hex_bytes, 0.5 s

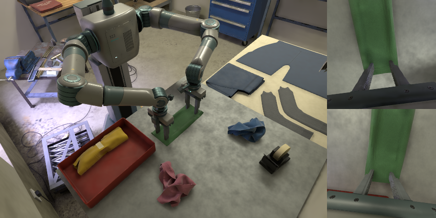R -52 870 633, 0 100 -1, 71 0 -70, 51. L 115 871 800, 0 100 0, -71 0 70, 50. Base. Camera 887, -4 73 68, 100 5 0

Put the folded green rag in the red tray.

8087FB81E800800800A4D7F9801808800800800A53800800800
